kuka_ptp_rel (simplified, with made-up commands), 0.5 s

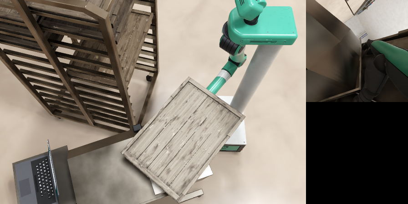R joints -51 -32 116 -52 36 -54, 283 373 1025, 70 60 40, -62 78 -8, 119, tips 8 -44 128, 30 160 130, -1 160 132. Camera 434 1003 2758, 5 -43 -90, -100 -4 -4

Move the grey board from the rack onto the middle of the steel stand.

PTP_REL {A1 0.37, A2 0.78, A3 -4.06, A4 2.72, A5 2.56, A6 -3.52}
GRIP(118.6)
SET_thumb({thumb_x 6.3, thumb_y -1.2, thumb_z 0.0})
SET_middle({middle_x 8.7, middle_y 2.9, middle_z -1.2})
